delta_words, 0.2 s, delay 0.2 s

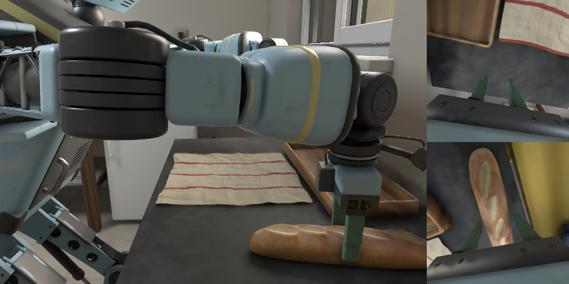R 190 273 432, 0 100 1, -16 1 -99, 70. L 181 212 1025, 0 100 0, -100 0 1, 38. Base. Camera 309, -1 27 96, 100 2 0

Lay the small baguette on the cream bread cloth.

R right 1 down 13 tipaway 0 close 6 L right 0 B500500500
